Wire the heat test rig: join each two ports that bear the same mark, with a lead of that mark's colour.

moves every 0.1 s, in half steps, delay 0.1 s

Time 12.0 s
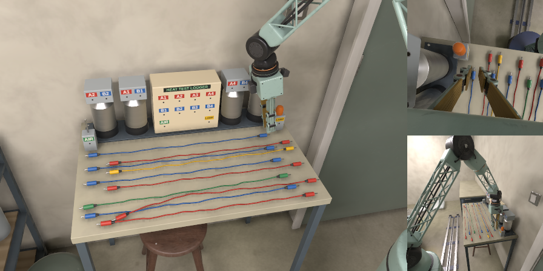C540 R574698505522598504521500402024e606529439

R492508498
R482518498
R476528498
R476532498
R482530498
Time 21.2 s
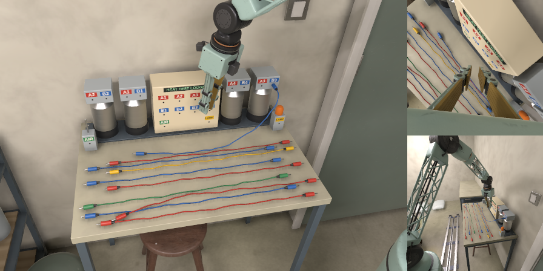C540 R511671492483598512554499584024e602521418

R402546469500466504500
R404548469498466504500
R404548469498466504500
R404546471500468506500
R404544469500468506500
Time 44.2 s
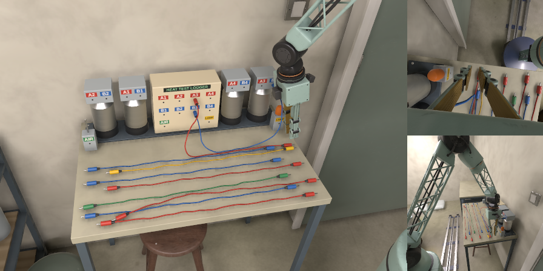C540 R594698497522597504521499402023e617522435

hold
hold
R512504502504510500506
R526508504508522500500
R538516502512528502500
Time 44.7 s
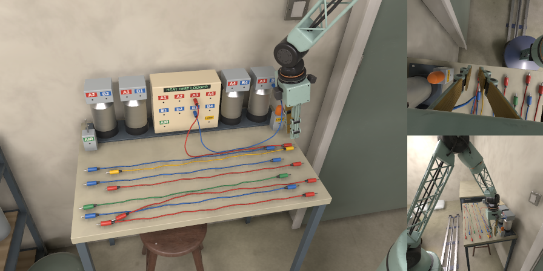C540 R597699498522597506513503401029e618522435

R544522498512530500500
R536528496510530500500
R524530496506528500500
R508520494504518498500
R494508494502508498500
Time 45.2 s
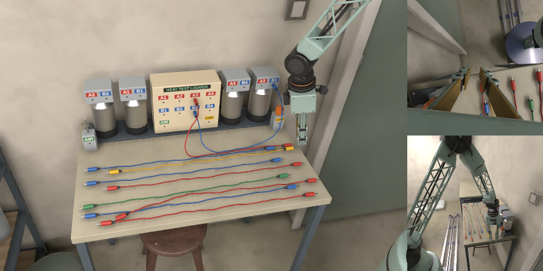C540 R605705497523597507489510401029e620523438

R484500492
R484500492498496500500
R486502488496486500500
R490502486492480500500
R492502482490476500500
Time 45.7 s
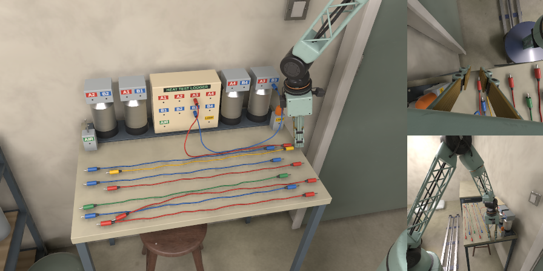C540 R601706494523597507494509401029e617523437

R496502482490474502500
R498502484490478502500
R498500488492484500500
R498494496494490500500
R498484502496494500500
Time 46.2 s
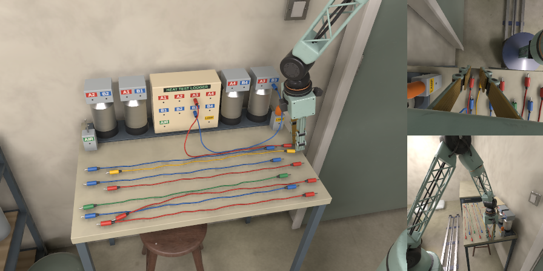C540 R600706490522597504514501401029e617523436

R496480508
R492478510
R494486510
R498494506
R498500502
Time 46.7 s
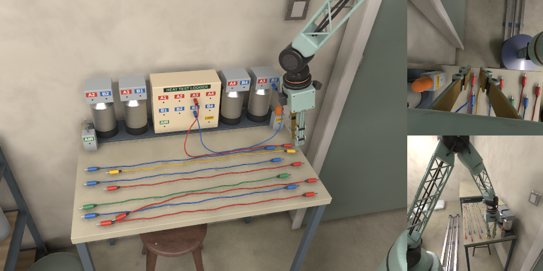C540 R599701493522597503515500401029e618522435

hold
R500500500
hold
hold
hold
R490500498500502500490
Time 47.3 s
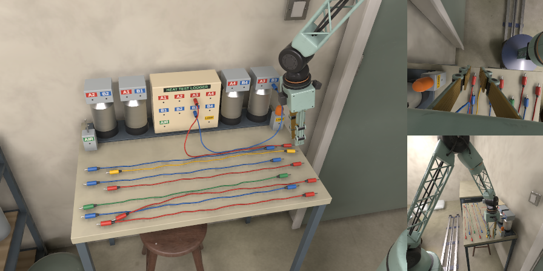C540 R599701493522597503515500401029e618522435

R480502496500504500500
R472506496500506500500
R472510496500506500500
R474516496500504500500
R478520496500504500500
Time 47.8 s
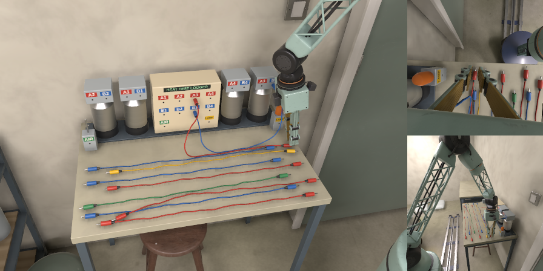C540 R594702492522597502511500401019e615523435

R480520498
R486514498
R492508498
R496504500
hold
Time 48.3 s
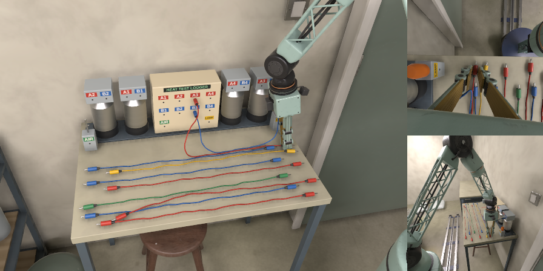C540 R589707491523597502509500400019e610526437

hold
R500498500500500500480
hold
hold
hold
